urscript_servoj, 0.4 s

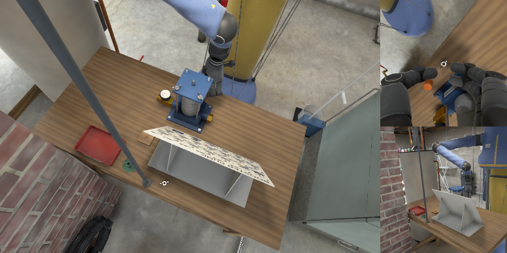R joints 86 21 -121 114 -62 -16 144, 560 -35 63, -1 -1 -100, 80 59 -1, 24, tips 0 -24 158, 15 23 160, -15 22 160. Torso joints 875. Base. Camera 1148 64 900, -40 -11 -91, -39 92 6
servoj([1.5015, 0.3642, -2.1046, 1.9946, -1.0863, -0.2782, 2.5136])
rq_move(215)
set_thumb([0.000, -0.024, 0.158])
set_index([0.015, 0.023, 0.160])
set_middle([-0.015, 0.022, 0.160])
set_torso([0.875])
set_base([0.000, 0.000, 0.0000])

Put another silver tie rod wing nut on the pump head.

servoj([1.4860, 0.3663, -2.1082, 1.9844, -1.0746, -0.2962, 2.4999])
set_thumb([0.000, -0.024, 0.159])
set_middle([-0.015, 0.023, 0.160])
set_base([0.000, 0.000, 0.0002])
